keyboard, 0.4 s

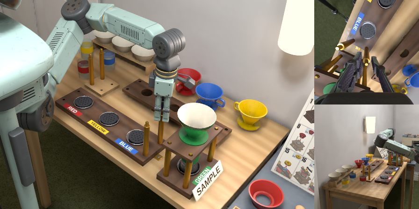R 60 749 897, 0 100 0, 17 0 99, 26. Base. Camera 906, 4 62 78, 100 -6 0

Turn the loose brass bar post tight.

> q48
